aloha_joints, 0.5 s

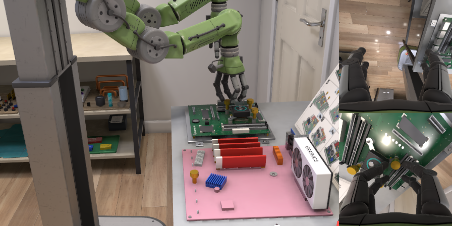R joints -39 15 23 61 136 120 46, 468 99 69, 4 -2 -100, -66 75 -5, 29, tips 18 -22 147, 18 23 147, -18 22 146, -18 -23 146. L joints 24 -14 55 75 69 -158 142, 435 356 168, 0 0 -100, 13 -99 0, 126, tips 18 74 147, 18 -74 147, -18 -74 147, -18 74 147. Torso joints 784. Base. Camera 368 -1186 588, -8 91 -41, 100 7 -4
[0.420, -0.242, 0.961, 1.309, 1.196, -2.753, 2.479, 1.00, 0.018, 0.074, 0.147, 0.018, -0.074, 0.147, -0.018, -0.074, 0.147, -0.018, 0.074, 0.147, -0.677, 0.255, 0.402, 1.066, 2.378, 2.103, 0.807, 0.23, 0.018, -0.022, 0.147, 0.018, 0.023, 0.147, -0.018, 0.022, 0.146, -0.018, -0.023, 0.146, 0.784, 0.000, 0.000, 0.000]

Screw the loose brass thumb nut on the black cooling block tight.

[0.420, -0.241, 0.961, 1.309, 1.196, -2.753, 2.479, 1.00, 0.018, 0.074, 0.147, 0.018, -0.074, 0.147, -0.018, -0.074, 0.147, -0.018, 0.074, 0.147, -0.699, 0.143, 0.534, 1.048, 2.416, 2.075, -0.321, 0.23, 0.018, -0.021, 0.147, 0.018, 0.023, 0.147, -0.018, 0.022, 0.146, -0.018, -0.023, 0.146, 0.784, 0.000, 0.000, 0.000]
